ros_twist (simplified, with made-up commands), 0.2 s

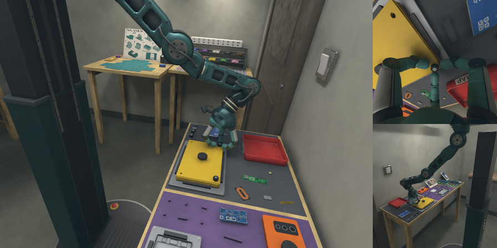R 476 96 872, 0 0 -100, 89 45 0, 25, tips 0 -21 136, 18 10 137, -17 10 136. Base. Camera 463 -559 1305, -16 86 -48, 98 21 6

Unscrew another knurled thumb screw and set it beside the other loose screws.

twist: {linear: {x: 0.000, y: -0.002, z: -0.001}, angular: {x: -0.01, y: 0.00, z: -2.02}}
gripper: {position: 0.025}
thumb: {thumb_x: 0.000, thumb_y: 0.000, thumb_z: 0.000}
index: {index_x: 0.000, index_y: 0.000, index_z: 0.000}
middle: {middle_x: 0.000, middle_y: 0.000, middle_z: 0.000}
cmd_vel: {linear: {x: 0.000, y: 0.000}, angular: {z: 0.00}}
